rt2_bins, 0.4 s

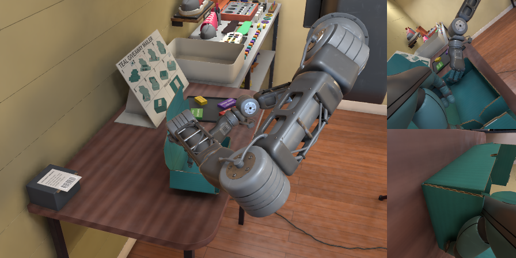R 446 -115 870, 83 -9 -55, -1 99 -17, 4, tips 16 39 123, 20 59 124, 4 58 125, -13 56 121. L 392 137 996, 12 -10 -99, -10 99 -11, 41, tips 15 -18 124, 19 -74 125, 4 -74 125, -12 -77 123. Base. Camera 71 1099 1741, 26 -80 -54, -95 -30 -2

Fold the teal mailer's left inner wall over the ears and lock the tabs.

0 128 128 128 128 128 128 255 128 128 128 128 128 128 128 128 128 128 128 128 131 179 115 81 113 134 117 128 127 128 128 128 128 128 128 128 128 127 128 128 128 128
